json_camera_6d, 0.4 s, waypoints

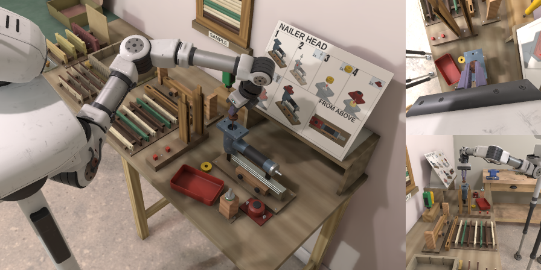R 103 -82 1286, -29 43 85, 73 -48 49, 10. Base. Camera 1110, 0 -71 -70
{"arm": {"position": [0.103, -0.082, 1.286], "rotation": [-0.618, -0.766, 0.180, 0.732, -0.476, 0.487], "gripper": 0.010}, "base": [0.000, 0.000, 0.000]}

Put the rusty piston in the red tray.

{"arm": {"position": [0.091, -0.118, 1.238], "rotation": [-0.636, -0.734, 0.239, 0.732, -0.477, 0.486], "gripper": 0.000}, "base": [0.000, 0.000, 0.000]}
